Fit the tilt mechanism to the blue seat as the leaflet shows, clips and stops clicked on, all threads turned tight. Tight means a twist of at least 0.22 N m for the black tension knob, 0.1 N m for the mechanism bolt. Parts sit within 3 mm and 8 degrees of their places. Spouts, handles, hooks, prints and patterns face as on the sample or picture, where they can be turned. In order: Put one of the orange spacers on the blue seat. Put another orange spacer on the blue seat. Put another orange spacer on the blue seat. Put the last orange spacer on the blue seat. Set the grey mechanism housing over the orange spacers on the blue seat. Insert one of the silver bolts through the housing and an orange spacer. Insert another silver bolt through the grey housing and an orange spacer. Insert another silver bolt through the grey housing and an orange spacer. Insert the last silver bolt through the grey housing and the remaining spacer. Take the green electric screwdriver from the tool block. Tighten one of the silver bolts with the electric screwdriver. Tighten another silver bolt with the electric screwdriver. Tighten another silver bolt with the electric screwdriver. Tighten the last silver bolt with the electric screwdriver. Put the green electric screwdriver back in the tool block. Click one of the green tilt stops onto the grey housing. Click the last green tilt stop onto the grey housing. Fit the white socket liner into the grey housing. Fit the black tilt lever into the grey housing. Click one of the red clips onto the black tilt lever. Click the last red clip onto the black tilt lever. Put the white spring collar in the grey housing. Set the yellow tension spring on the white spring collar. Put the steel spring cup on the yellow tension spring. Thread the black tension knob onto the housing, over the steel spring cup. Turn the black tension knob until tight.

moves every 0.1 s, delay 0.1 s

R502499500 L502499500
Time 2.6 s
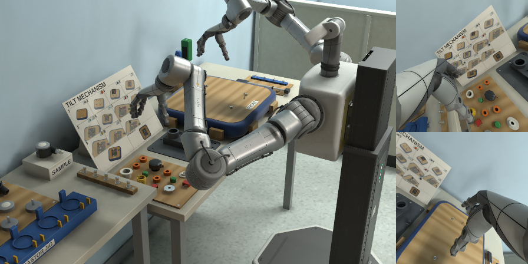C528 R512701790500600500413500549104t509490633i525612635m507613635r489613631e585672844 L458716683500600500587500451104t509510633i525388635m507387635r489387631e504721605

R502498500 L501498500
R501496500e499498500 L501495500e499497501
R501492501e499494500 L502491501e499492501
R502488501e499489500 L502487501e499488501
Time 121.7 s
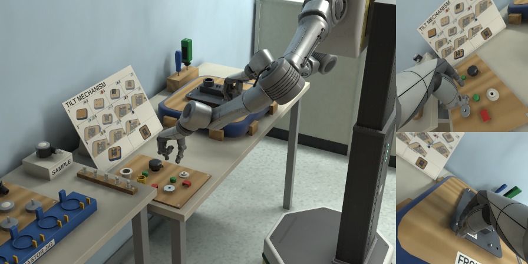C528 R533753790491600500413492548000t518542622i519561624m507548569r489545562e632720826 L474752673500600500588500452015t515471634i516428635m507453580r489457571e557655617

R501503501
R501502500
R501501500
hold
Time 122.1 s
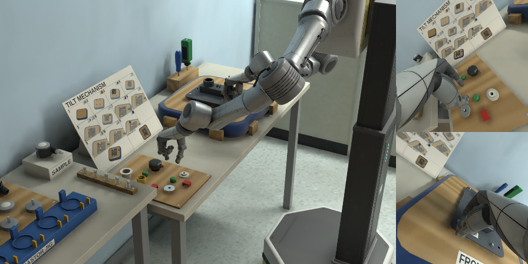C528 R533754790491600500413493548000t518542622i519560624m507548569r489545562e632720826 L475752673500600500588500452015t515471634i516428635m507453580r489457571e557655617

hold
Rt500503499i500497499
Rt500501500i500500501
Rt500499500i500501500
hold
Rt500498500i500502500
Ri500502500
Rt499495500i499505500m500499504r500499503
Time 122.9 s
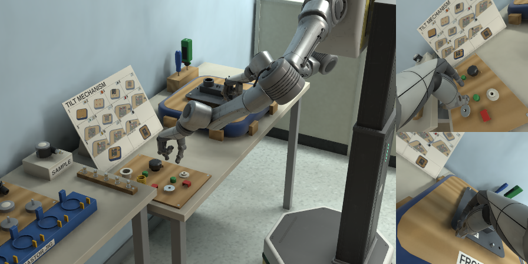C528 R532754790491600500413492548000t518540623i519562624m507548569r489545562e632720826 L474752673500600500588500452015t515471634i516428635m507453580r489457571e557655617

Rt499494500i499506500m500500506r500499506
Rm500500507r500499506
Rm500499506r500499505
Rr500500504
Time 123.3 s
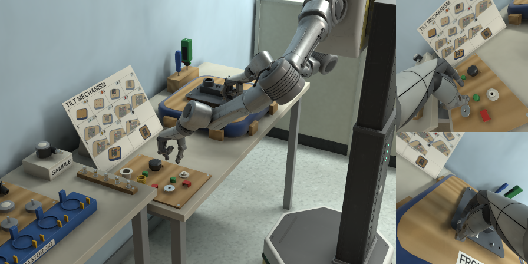C528 R532754790491600500413492548008t517534623i518568624m507548576r489544568e632720826 L475752673500600500588500452015t515471634i516428635m507453580r489457571e557655617

Rm500500502
R501497501m500500502r500500501
R501493501
R502488500m500500501e495498502
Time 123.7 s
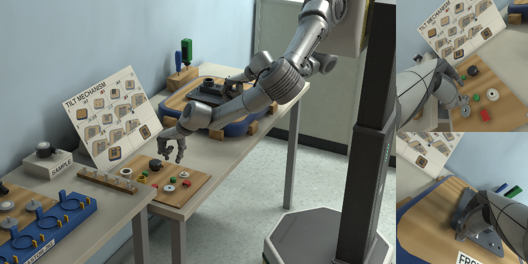C528 R532753791491600500413492548008t517534623i518568624m507547580r489544571e632720826 L475752673500600500588500452015t515471634i516428635m507453580r489457571e557655617

R502485500e494498502
R502480502e493498502
R503470504e492498502
R506462511e492497506
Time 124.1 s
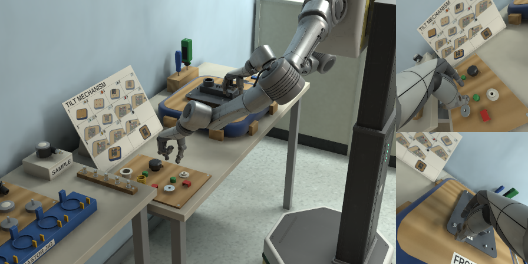C528 R533746791491600500413492548008t517534623i518568624m507547580r489543571e631720827 L474752673500600500588500452015t515471634i516428635m507453580r489457571e557655617

R510458522e495495512
R515463533500500499500e502494520
R519474543500500498500e511494526
R522487549e521494531
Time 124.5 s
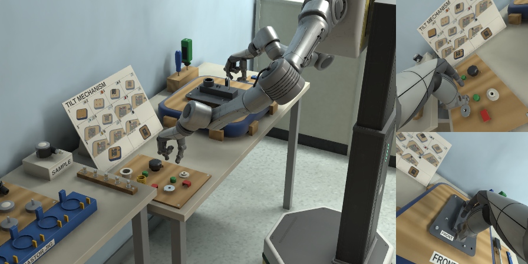C528 R537730801492600499412493548008t517534623i518568624m507547580r489543571e630718833 L474752673500600500588500452015t515471634i516428635m507453580r489457571e557655617

R523497551501500499500e529493532
R523504551501500499500e534491532
R523509550e536489530
R522513549500500499500e538488528
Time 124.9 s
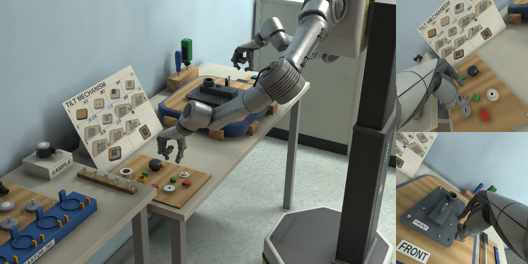C528 R546730823493600500412494547008t517534623i518568624m507547580r489543571e643715847 L475751673500600500588500452015t515471634i516428635m507453580r489457571e557655617

R522516549500500498500e538486525
R522517549e538484523
R522518549500501499500e537483522
R522518549e534482520
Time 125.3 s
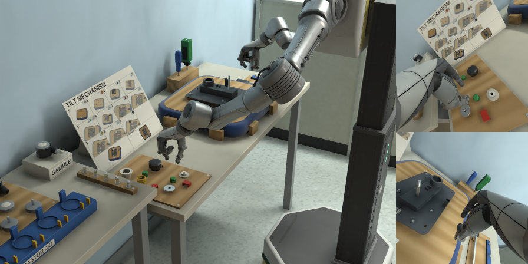C528 R556738847496600499412497548008t517534623i518568624m507547580r489543571e663707861 L475752673500600500588500452015t515471634i516428635m507453580r489457571e557655617

R522518548501500499500
R523518548501500499500
R522518548
R522518549500500499500
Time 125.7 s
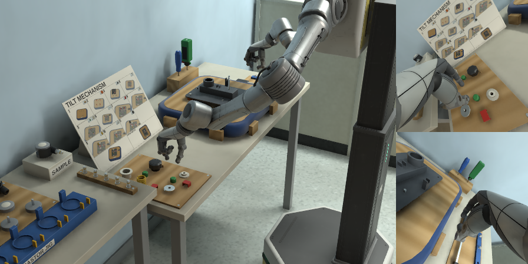C528 R564745865498600500412498548008t517534623i518568624m507547580r489543571e673701866 L475751673500600500588500452015t515471634i516428635m507453580r489457571e557655617

R522518549
R522518548500501499500e517480513
R522519548e514481512
R520518545
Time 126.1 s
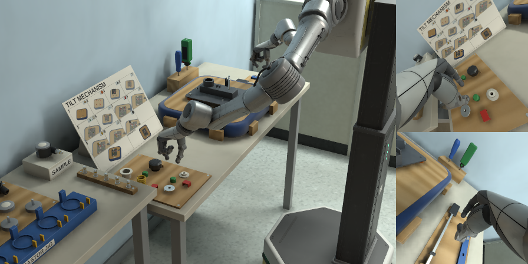C528 R573753886499600499412500548008t517534623i518568624m507547580r489543571e683692872 L475751673500600500588500452015t515471634i516428635m507453580r489457571e557655617

R519518540501500500500
R515517531
R510515520
R505512509
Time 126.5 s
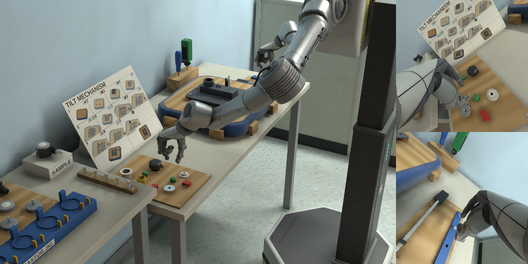C528 R579761901500600500412500548008t517534623i518568624m507547580r489543571e686687875 L475751673500600500588500452015t515471634i516428635m507453580r489457571e557655617

R502511502
R501508500
hold
hold
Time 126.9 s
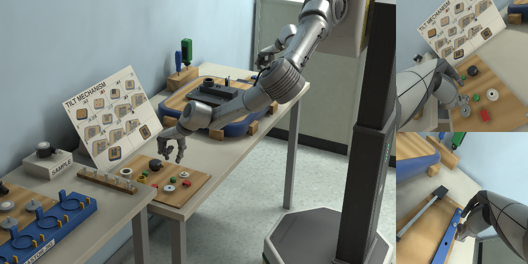C528 R580765903500600500412500548008t517534623i518568624m507547580r489543571e685689874 L475751673500600500588500452015t515471634i516428635m507453580r489457571e557655617

hold
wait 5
R501505499
R501510499
R501513499
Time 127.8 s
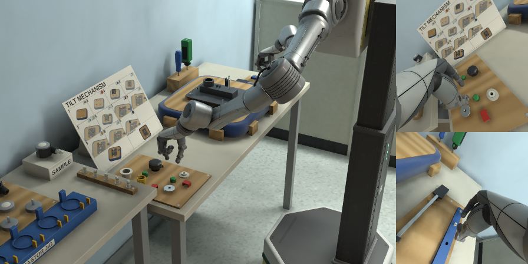C528 R580766902500600500412500548008t517534623i518568624m507547580r489543571e685689874 L475751673500600500588500452015t515471634i516428635m507453580r489457571e557655617

R500514500
R500512500
R501507500500500500500
R501503500
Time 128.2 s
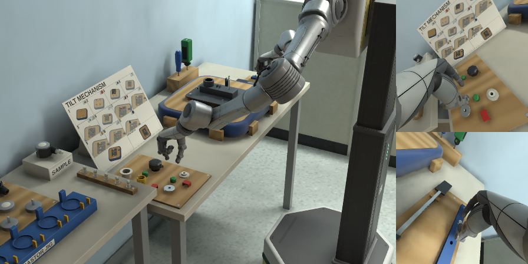C528 R580772902500600500412500548008t517534623i518568624m507547580r489543571e683693871 L475751673500600500588500452015t515471634i516428635m507453580r489457571e557655617

R501501500
hold
R501499500
Rt500503500i500497500
Rt501506500i500494500
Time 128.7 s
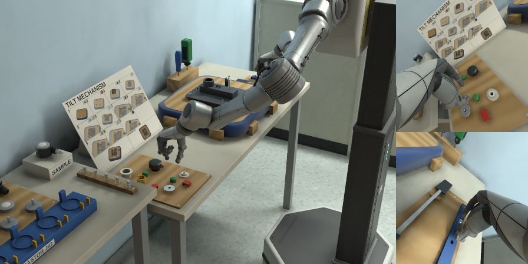C528 R580772902500600500412500548007t517534623i518568624m507547580r489543571e683693871 L475751673500600500588500452015t515471634i516428635m507453580r489457571e557655617

hold
Rt501506500i501494500
Rt501506500i501494500
Rt500501499i500498499
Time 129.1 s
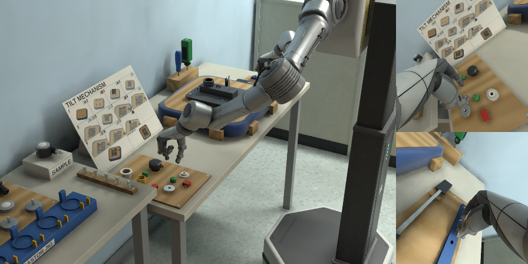C528 R580772902500600500412500548000t518540623i519562625m507547580r489543571e683693871 L475751673500600500588500452015t515471634i516428635m507453580r489457571e557655617

Rt500503498i500496497m500500499
Rt501505497i501494496m500500497r500500497
Ri501495498m500500496
R501498500i501496499r500500497
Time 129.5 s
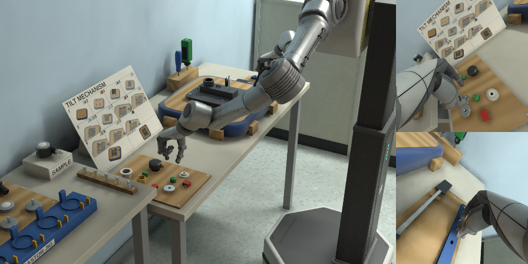C528 R580772902500600500412500548000t518541622i519561623m507547578r489544569e683693871 L475751673500600500588500452015t515471634i516428635m507453580r489457571e557655617

R501495500m500500497r500500497
R501493500m500500497r500500497
R501492500t500505499i500496498m500500497r500500497
R500491501t500505499m500500497r500501497
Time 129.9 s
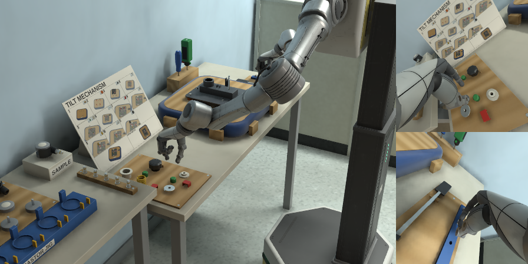C528 R580770902500600500412500548000t518542622i519561624m507547574r489544565e684692872 L475751673500600500588500452015t515471634i516428635m507453580r489457571e557655617

R500489501
R499490501t500504499m500501498
R500492501t500502499i500497498m500501499r500501500
R500495500m500501501r500501501
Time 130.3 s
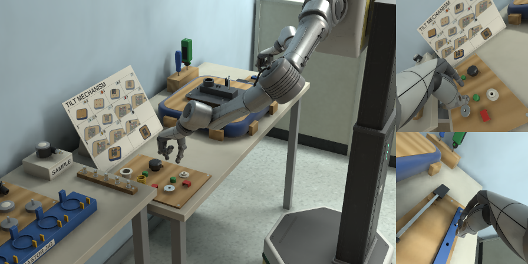C528 R579767903500600500412500548000t518542622i519561624m507547571r489545563e684690873 L475751673500600500588500452015t515471634i516428635m507453580r489457571e557655617

Rm500500502r500500502
R501499500
hold
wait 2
R497498497
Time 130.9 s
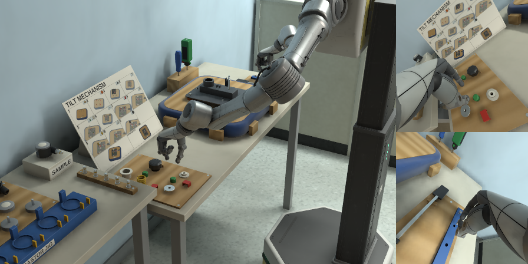C528 R579766903500600500412500548000t518542622i519561624m507547572r489545565e684690874 L475751673500600500588500452015t515471634i516428635m507453580r489457571e557655617

R491497493
R482494486
R474491479
R466489473499500501500e475511498
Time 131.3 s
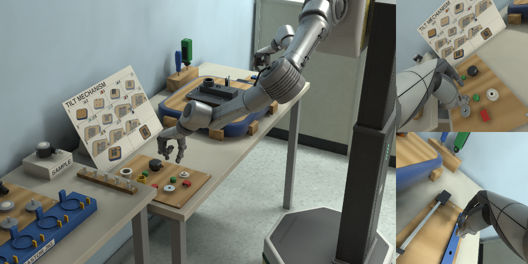C528 R574764899500600500412500548000t518542622i519561624m507547572r489545565e681692873 L475751673500600500588500452015t515471634i516428635m507453580r489457571e557655617

R461487470498500502500
R459487469498500502500
R459487468498500502500
R459487468498499502500
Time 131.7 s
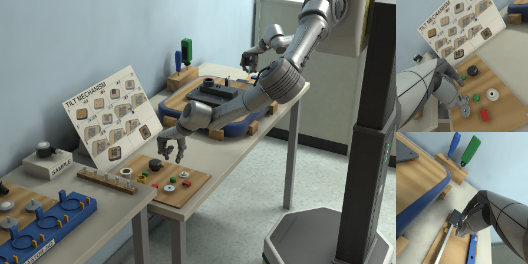C528 R557759886498600498412499548000t518542622i519561624m507547572r489545565e670697871 L475751673500600500588500452015t515471634i516428635m507453580r489457571e557655617

R459487468498499503500
R459487468498500503500
R459486468
R459486469499500502500e459507489
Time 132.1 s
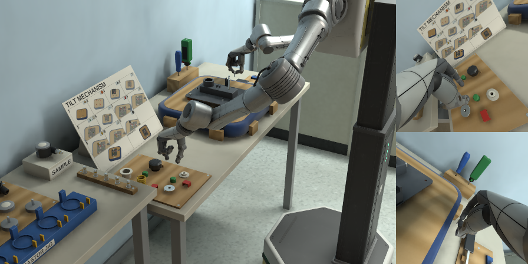C528 R536753870494600495412497548000t518542622i519561624m507547572r489545565e650704865 L475751673500600500588500452015t515471634i516428635m507453580r489457571e557655617

R459486469498500503500e459505489
R460487469e459504486
R460487469498500502500e458503484
R463490471e461501484
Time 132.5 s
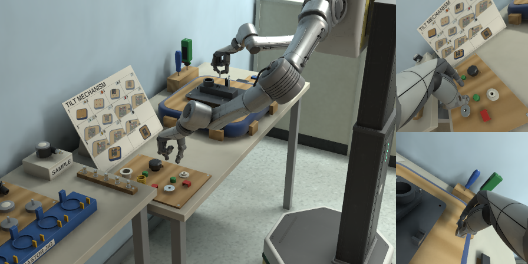C528 R520748858492599493412496548000t518542622i519561624m507547572r489545565e637706861 L474751673500600500588500452015t515471634i516428635m507453580r489457571e557655617

R469493475499500502500
R478498483
R488504490t500503499i500498500m500500501
R496508496
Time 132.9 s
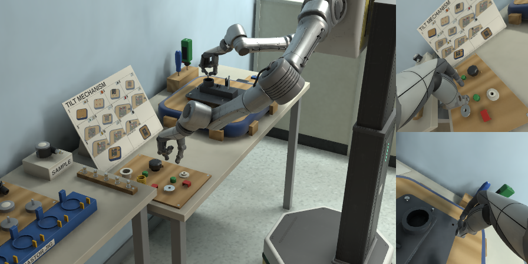C528 R508747848490599492412496548000t518542622i519561624m507547573r489545565e623706854 L474752673500600500588500452015t515471634i516428635m507453580r489457571e558655617

R500508500
R502506501t500503499i501496498
hold
R501499500
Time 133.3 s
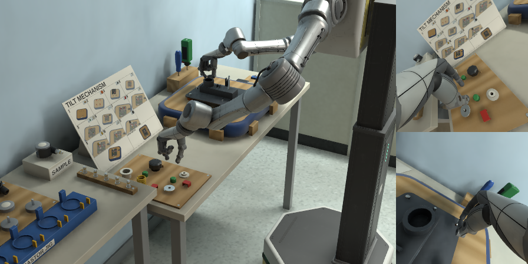C528 R507750848490599492412495548000t518542622i519561624m507547573r489545565e622707853 L475751673500600500588500452015t515471634i516428635m507453580r489457571e558655617

hold
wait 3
R502499501
hold
hold
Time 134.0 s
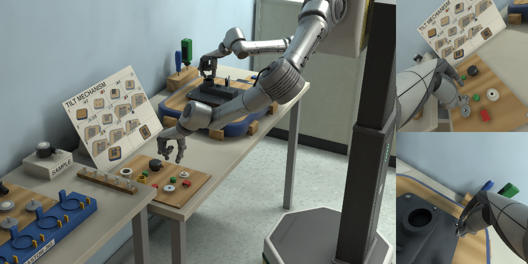C528 R507750848490599492412495548000t518542622i519561624m507547573r489545565e623707853 L474752673500600500588500452015t515471634i516428635m507453580r489457571e558655617

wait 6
R501500500
R501501500
R501502500
R501502500
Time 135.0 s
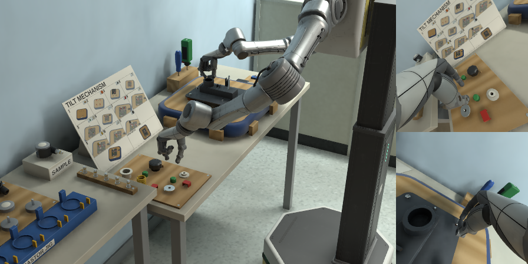C528 R507750848490599492412495548000t518542622i519561624m507547573r489545565e623707852 L474752673500600500588500452015t515471634i516428635m507453580r489457571e558655617

R501502500
R502502500
R502502501
R501502501
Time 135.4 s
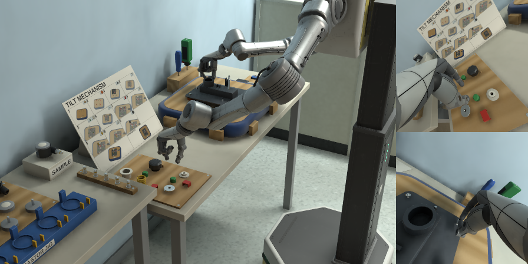C528 R507752848490599492412495548000t518542622i519561624m507547573r489545565e623707852 L474752673500600500588500452015t515471634i516428635m507453580r489457571e558655617

hold
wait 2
R501500500
R501502501
R501504501
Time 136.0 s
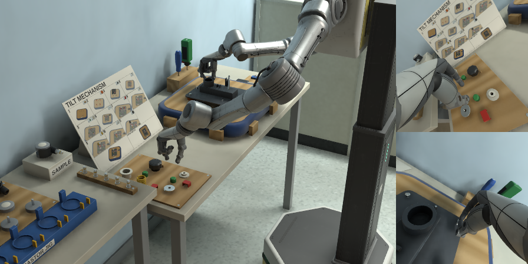C528 R507752848490599492412495548000t518542622i519561624m507547573r489545565e622707852 L475752673500600500588500452015t515471634i516428635m507453580r489457571e558655617

R501503500
R502502500
R502501500
hold
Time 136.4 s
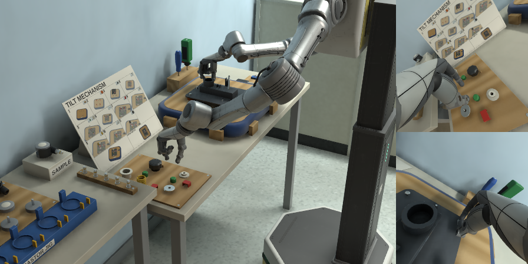C528 R507754848490599492412495548000t518542622i519561624m507547573r489545565e623708851 L474752673500600500588500452015t515471634i516428635m507453580r489457571e558655617

R501500501
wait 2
Rt500502499i500498499
Rt500501500i500500501
Rt500499500i500501500
hold
Rt500498500i500502500
Rt499496500i499504500m500500502r500499502
Rt499493500i499507500m500499504r500499504
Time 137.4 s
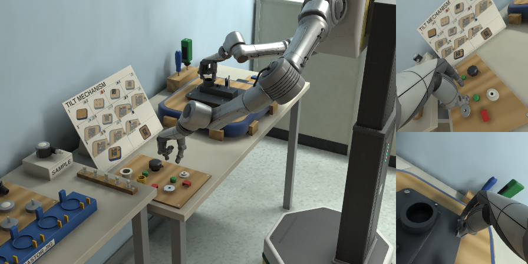C528 R507754848490599492412495548000t518540622i519562624m507547573r489545565e623708851 L474752673500600500588500452015t515471634i516428635m507453580r489457571e557655617

Ri499505500m500499504r500499505
Rm500499503
Rm500500502r500500502
R501497500m500501502r500500501
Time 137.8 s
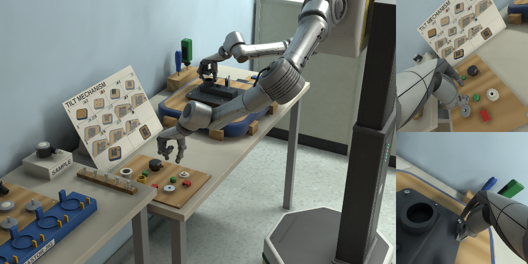C528 R507754848490599492412495548007t517534622i518568624m507546578r489543570e623708851 L475751673500600500588500452015t515471634i516428635m507453580r489457571e558655617

R501492500r500500501
R503489501
R505489503
R510492509
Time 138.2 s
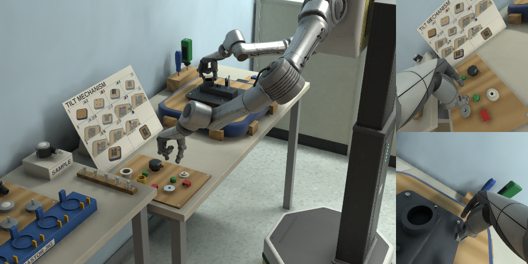C528 R507752848490599492412495548008t517534622i518568624m507547580r489543571e623708852 L474752673500600500588500452015t515471634i516428635m507453580r489457571e558655617

R518495517500500499500
R527498525501500499500e522495519
R534502532501500499500
R538505536501500498500
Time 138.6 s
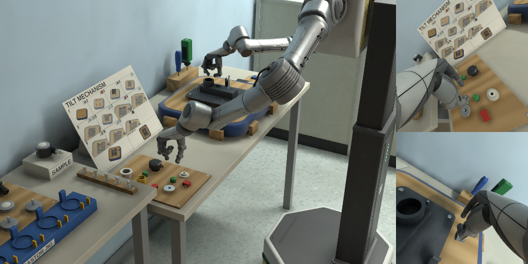C528 R514750855491599492412496548008t517534622i518568624m507547580r489543571e629706857 L474752673500600500588500452015t515471634i516428635m507453580r489457571e558655617

R539506537501500498500
R538506537502500498500
R538506536502500498500
R539506537502500498500e532486518
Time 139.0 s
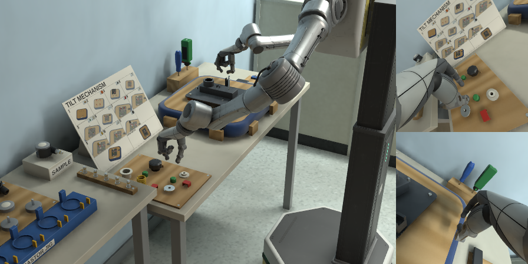C528 R530752870493600495412497548008t517534622i518568624m507547580r489543571e644704865 L475751673500600500588500452015t515471634i516428635m507453580r489457571e557655617

R539506537501500498500
R539506537501500498500
R539507537502500498500
R538507537502500498500
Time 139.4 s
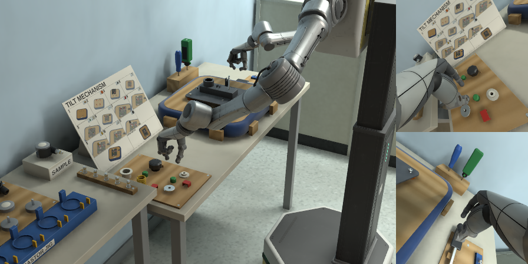C528 R548756888497600497412498548008t517534622i518568624m507547580r489543571e662696873 L475751673500600500588500452015t515471634i516428635m507453580r489457571e557655617

R538506536502500498500
R536507534502500498500
R532509530
R524509523
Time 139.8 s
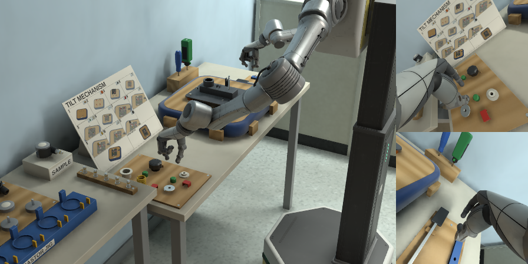C528 R562758902499600500412499548008t517534622i518568624m507547580r489543571e670692876 L475751673500600500588500452015t515471634i516428635m507453580r489457571e557655617

R516510514
R508510506
R503510502
R501507500
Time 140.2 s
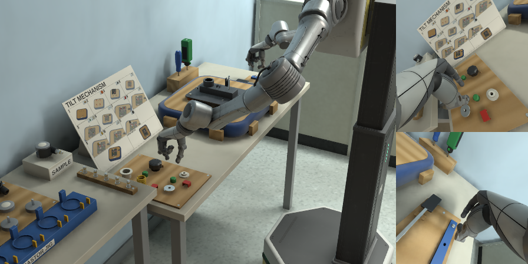C528 R569763909499600500412499548008t517534622i518568624m507547580r489543571e674690877 L475751673500600500588500452015t515471634i516428635m507453580r489457571e557655617

hold
R501501499
hold
hold
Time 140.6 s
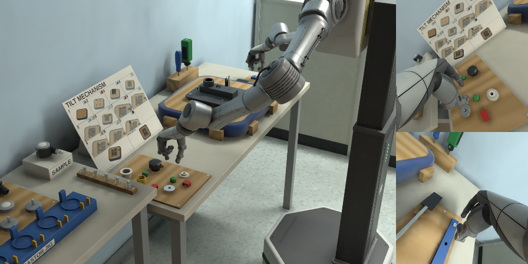C528 R569765909499600500412499548008t517534622i518568624m507547580r489543571e674691876 L475751673500600500588500452015t515471634i516428635m507453580r489457571e557655617

R501499500
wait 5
R501504500
R501510500
R501514500
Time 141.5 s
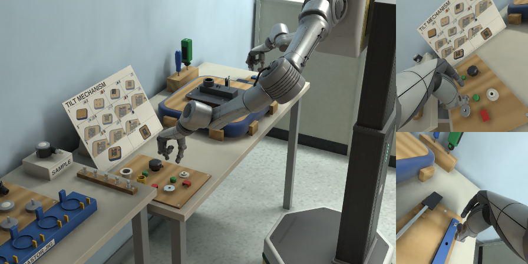C528 R569766909499600500412499548008t517534622i518568624m507547580r489543571e674691876 L475751673500600500588500452015t515471634i516428635m507453580r489457571e557655617

R500514500
R500511500
R501507500
R501504500e497500501
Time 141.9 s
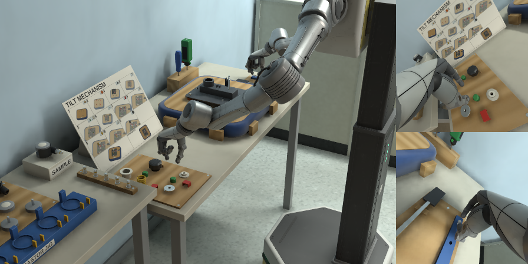C528 R569772909500600500412500548008t517534622i518568624m507547580r489543571e672694874 L475751673500600500588500452015t515471634i516428635m507453580r489457571e557655617

hold
R501499500
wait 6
Rt501504500i501496500
Rt501505500i501494500
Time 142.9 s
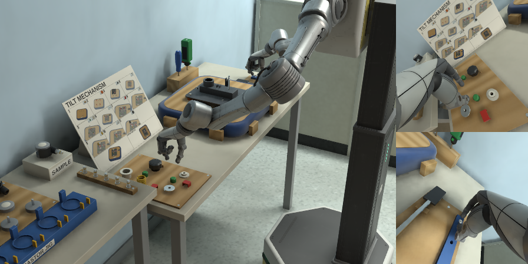C528 R569772909499600500412499548008t517534622i518568624m507547580r489543571e672694874 L475751673500600500588500452015t515471634i516428635m507453580r489457571e557655617

Rt501505500
Rt501505500i500494500
Rt501505500i500494500
Rt500501499i500499499
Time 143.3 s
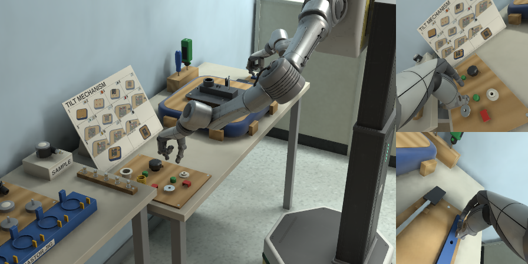C528 R569772909499600500412499548000t518539623i519562624m507547580r489543571e672694874 L475751673500600500588500452015t515471634i516428635m507453580r489457571e557655617

R501500499t500504498i501497497m499500499r500500499
Rt500505498i501495497m500500496r500500497
R501499500
R501497500t500505499i500496499m500500497r500500497
